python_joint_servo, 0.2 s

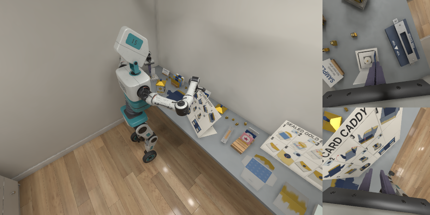R joints 123 71 -115 109 -78 93 106, 407 -371 1026, 0 0 -100, -94 -34 0, 29. L joints 103 71 -113 84 95 -80 -92, 459 492 914, 0 0 -100, -98 22 0, 2. Torso joints 381. Base. Camera -277 -972 1909, 36 59 -72, 84 -55 -3
right.servo_j([2.155, 1.244, -2.007, 1.897, -1.364, 1.630, 1.844])
right.gripper.move(0.029)
left.servo_j([1.800, 1.245, -1.975, 1.462, 1.667, -1.397, -1.599])
left.gripper.move(0.002)
torso.move(0.381)
base.move(0.000, 0.000, 0.000)

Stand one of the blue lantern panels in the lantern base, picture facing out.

right.servo_j([2.155, 1.242, -2.007, 1.896, -1.364, 1.630, 1.844])
left.servo_j([1.792, 1.245, -1.975, 1.460, 1.666, -1.387, -1.602])
left.gripper.move(0.000)
